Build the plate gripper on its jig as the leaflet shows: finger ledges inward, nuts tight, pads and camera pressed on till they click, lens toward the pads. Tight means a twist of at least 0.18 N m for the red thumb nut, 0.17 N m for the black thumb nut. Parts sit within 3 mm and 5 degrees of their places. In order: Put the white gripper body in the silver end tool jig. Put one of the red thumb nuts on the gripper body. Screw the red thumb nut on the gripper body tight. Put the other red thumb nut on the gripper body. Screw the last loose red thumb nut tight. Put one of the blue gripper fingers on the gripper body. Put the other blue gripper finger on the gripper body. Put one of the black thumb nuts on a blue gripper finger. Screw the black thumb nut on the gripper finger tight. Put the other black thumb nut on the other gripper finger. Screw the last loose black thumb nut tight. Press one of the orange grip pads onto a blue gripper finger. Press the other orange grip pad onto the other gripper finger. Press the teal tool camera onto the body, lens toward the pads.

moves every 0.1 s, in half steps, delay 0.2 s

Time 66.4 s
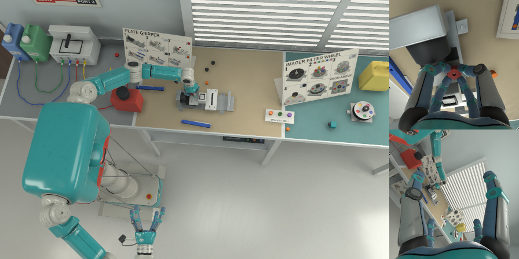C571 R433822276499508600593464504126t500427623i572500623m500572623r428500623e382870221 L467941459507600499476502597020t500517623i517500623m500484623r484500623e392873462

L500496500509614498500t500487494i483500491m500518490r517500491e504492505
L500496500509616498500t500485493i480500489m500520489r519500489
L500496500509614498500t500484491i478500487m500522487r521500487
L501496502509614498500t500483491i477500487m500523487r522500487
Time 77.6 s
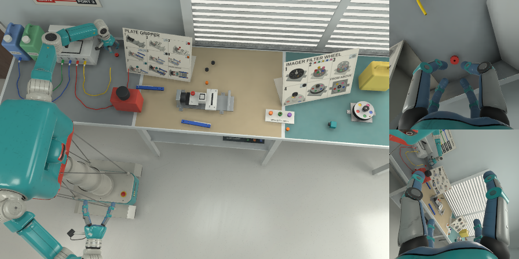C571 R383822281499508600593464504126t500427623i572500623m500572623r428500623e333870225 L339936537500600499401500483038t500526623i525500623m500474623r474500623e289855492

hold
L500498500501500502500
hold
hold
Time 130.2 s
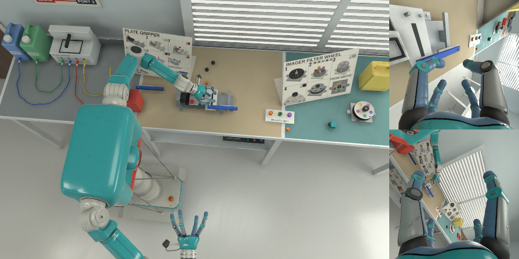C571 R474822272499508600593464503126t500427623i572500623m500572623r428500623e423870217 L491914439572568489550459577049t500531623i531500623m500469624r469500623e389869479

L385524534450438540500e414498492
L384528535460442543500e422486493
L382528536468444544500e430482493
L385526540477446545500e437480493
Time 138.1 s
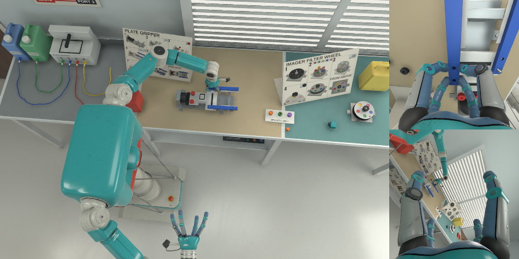C571 R474822272500508600593464503126t500427623i572500623m500572623r428500623e423870217 L498933463500600500563500422025t500519622i520500622m500481622r481500622e429857471

Li469498480r533498478
Li469498480r533498478
Li469498480r533498478
Li469498480r533498478
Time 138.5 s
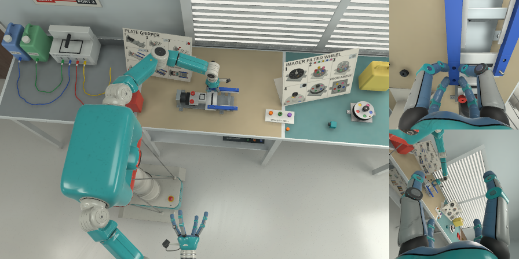C571 R474822272500508600593464503126t500427623i572500623m500572623r428500623e423870217 L498933463501600500563500422025t500519622i520500622m500481622r481500622e429857471

Li469498480r533498478
L498498501i469498480m501534475r533498478
L498502501i469498480m501534475r533498478
L500506500i469498480m501534475r533498478
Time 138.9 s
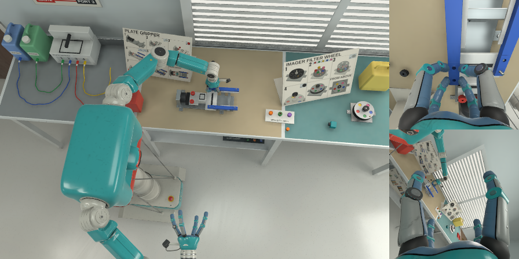C571 R474822272500508600593464503126t500427623i572500623m500572623r428500623e423870217 L498933463501600501563500422025t500519622i520500622m500481622r481500622e429857471

L500506500i469498480m501534475r533498478
L500502500i469498480m501534475r533498478
L498500501i469498480m501534475r533498478
L498502501i469498480m501534475r533498478
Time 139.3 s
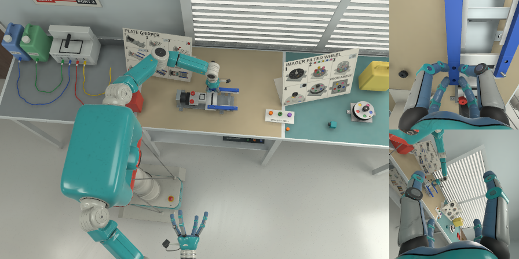C571 R474822272500508600593464503126t500427623i572500623m500572623r428500623e423870217 L498935463501600500563500422025t500519622i520500622m500481622r481500622e429858470

L498506501i469498480m501534475r533498478
L500508500i470498480m501534475r533498478
L500508500i470498480m501534475r533498478
L500506500i470498480m501534475r533498478
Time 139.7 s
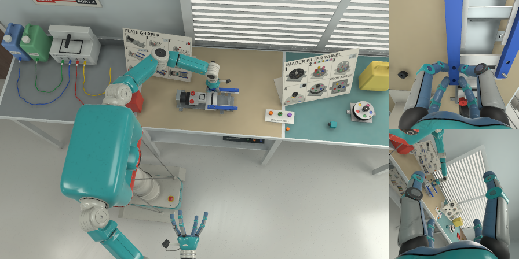C571 R474822272500508600593463503126t500427623i572500623m500572623r428500623e423870217 L498936463501600500563500422025t500519622i520500622m500481622r481500622e430859470

L500506500i470498480m501534475r533498478
L500508500i470498480m501534475r533498478
L500508500i470498480m501534475r533498478
L499508498i470497480m501534475r533498478
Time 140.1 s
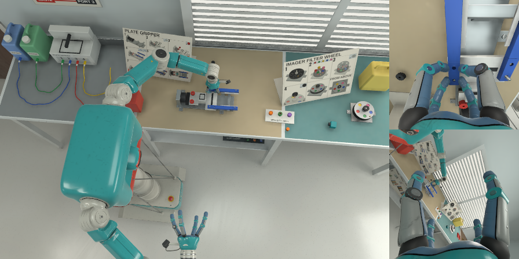C571 R474822272500508600593463503126t500427623i572500623m500572623r428500623e423870217 L498938463501600500563500422025t500519622i520500622m500481622r481500622e430860469

L500510500i470497481m501534475r533498478
L500510500i470497481m501534475r533497478
L500502500i470497481m501534475r533497478
Li470497481m501535475r533497478
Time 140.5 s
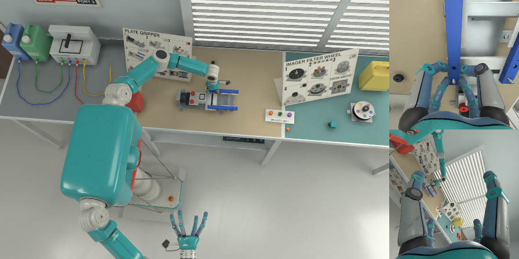C571 R474822272500508600593464503126t500427623i572500623m500572623r428500623e423870217 L498941463501600500563500422025t500519622i520500622m500481622r481500622e430861469

Li470497481m501535475r533497478
Li470497480m501535474r533497478
L500500500500500500500t500484492i477498488m501526484r524498486
Lt500495498i493499497m500509496r508499497
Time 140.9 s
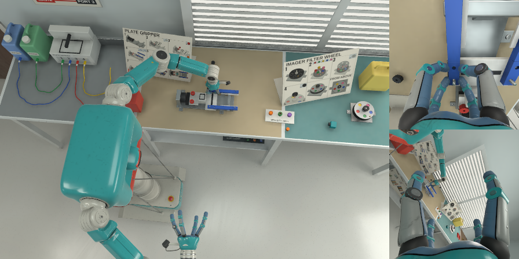C571 R474822272500508600593463503126t500427623i572500623m500572623r428500623e423870217 L498941463501600501563500422025t500519622i520500622m500481622r481500622e430861468

Lt500501500i501500500m500499500r499500500
Lt500502500i502500500m500498500r498500500
Lt500503500i503500500m500497500r497500500
Lt500504500i504500500m500496500r495500500
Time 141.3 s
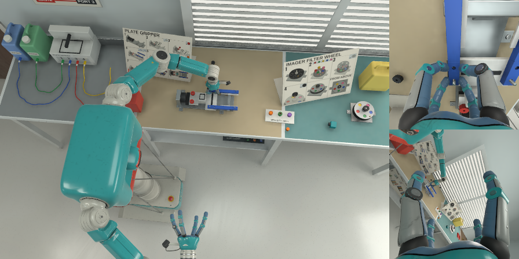C571 R474822272500508600593463503126t500427623i572500623m500572623r428500623e423870217 L498941463500600501563500422028t500520622i522500623m500479623r479500623e430861468

Lt500507500i506500500m500494500r493500500
Li506500500m500494500
Li503500501m500496501r494500501
Lt500501501r495500501
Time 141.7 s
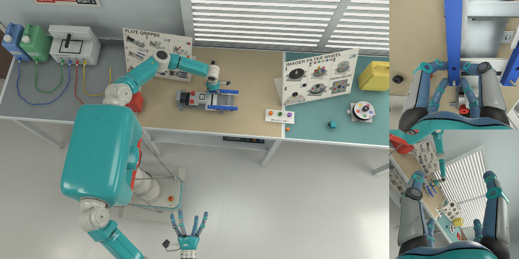C571 R474822272500508600593464503126t500427623i572500623m500572623r428500623e423870217 L498941463501600501563500422039t500526622i526500623m500474622r474500622e430861468

hold
Lr496500501
hold
hold
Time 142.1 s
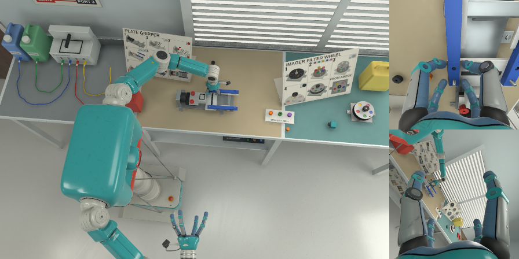C571 R474822272500508600593463503126t500427623i572500623m500572623r428500623e423870217 L498941463501600501563500422044t500528623i528500623m500471623r471500623e430861468

L497476500
L500452503502498499500t500501500
L513442520502492489500r501500501
L525450536500482480500r502500500
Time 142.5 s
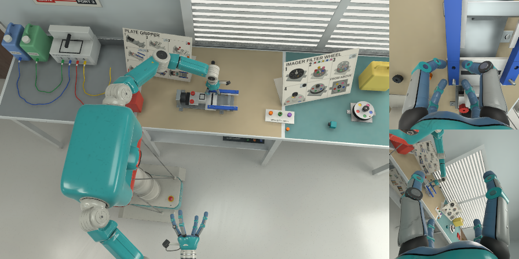C571 R474822272500508600593464503126t500427623i572500623m500572623r428500623e423870217 L498938463501600501563500422044t500528623i528500624m500471623r469500623e430859470

L530466550499470466500r503500500
L533482558499460453500
L529490558495454446500t500499500
L527490555489454443500
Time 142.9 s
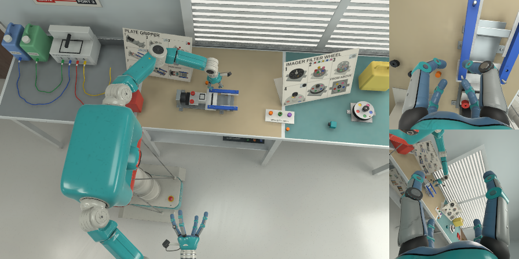C571 R474822272500508600593464503126t500427623i572500623m500572623r428500623e423870217 L504929471520598503574487434045t500529623i528500624m500471623r470500624e423855475

L520486553487458442500
L513482548482460443500e441522515
L505480544479464446500
L501480537479470448500
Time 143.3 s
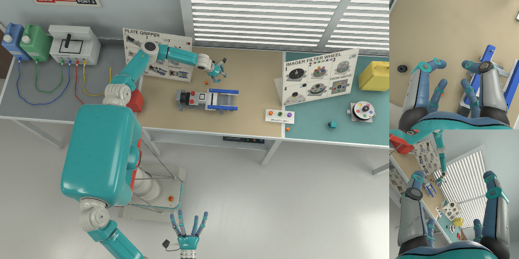C571 R474822272500508600593464503126t500427623i572500623m500572623r428500623e423870217 L510927483556582509579451463044t500528623i528500624m500471623r471500623e411857479

L496480531480476457500
L494482525483482468500
L495488514491490482500
hold
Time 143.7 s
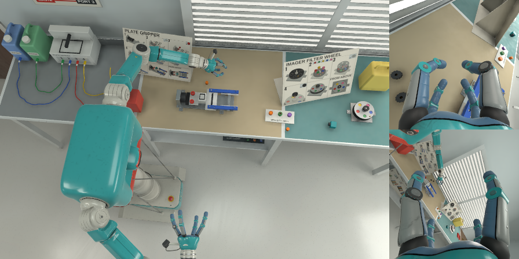C571 R474822272500508600593463503126t500427623i572500623m500572623r428500623e423870217 L511922491579560512562422488044t500528623i528500624m500471623r471500623e401865479

L500498500500500497500
hold
hold
B501500500
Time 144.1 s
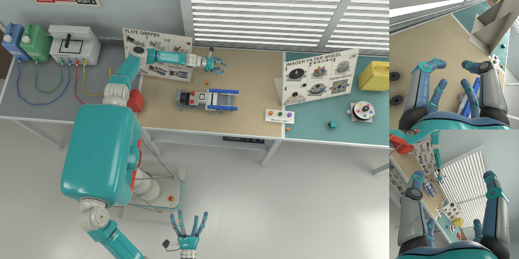C571 R474822272500508600593463503126t500427623i572500623m500572623r428500623e423870217 L511922492582556513557418492044t500528623i528500624m500471623r471500623e399867478

B509500500
B524500500
B537500503
B546501506
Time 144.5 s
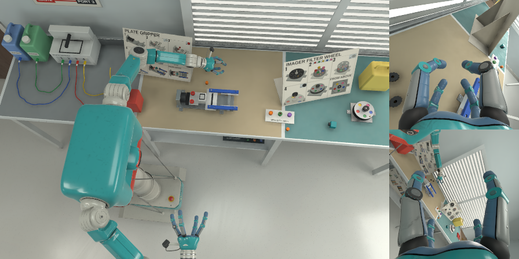C571 R474822271501508600593463502126t500427623i572500623m500572623r428500623e426870215 L514921491582555512556418491044t500528623i528500624m500471623r471500623e406867477

B549502507
B545502507
B536502505
B520502503
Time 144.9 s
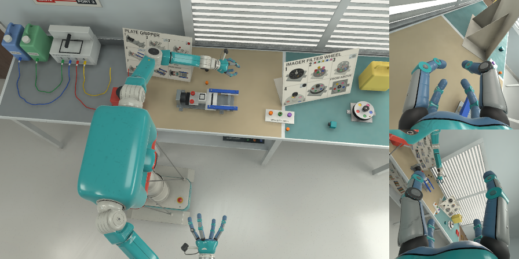C571 R497823269500508600593464503126t500427623i572500623m500572623r428500623e447870214 L535922488582556513557418491044t500528623i528500624m500471623r471500623e425867475

hold
hold
hold
hold
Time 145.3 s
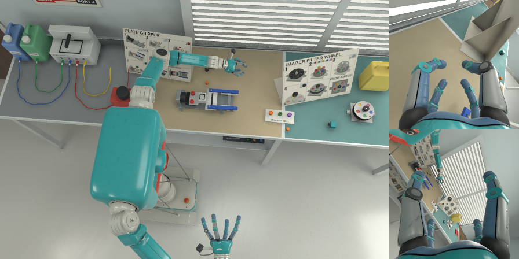C571 R504822269499508600593464503126t500427623i572500623m500572623r428500623e453870213 L540922489582556513557418492044t500528623i528500624m500471623r471500623e428867475

hold
hold
hold
hold
